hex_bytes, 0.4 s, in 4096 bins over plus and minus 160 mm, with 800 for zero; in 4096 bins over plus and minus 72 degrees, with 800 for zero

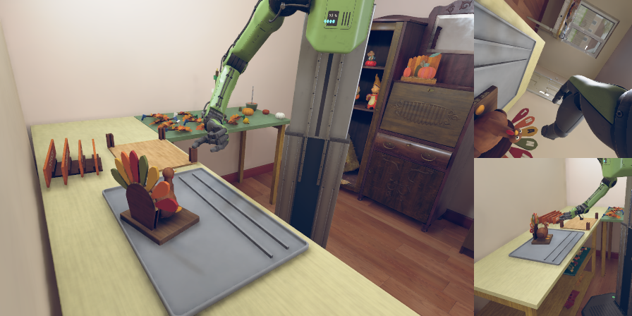R -84 294 803, -50 16 -85, 85 -7 -51, 36, tips 15 11 124, 15 82 126, 7 44 75, -10 40 66. Base. Camera 495, 2 37 93, 100 -6 0

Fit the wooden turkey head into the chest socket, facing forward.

done
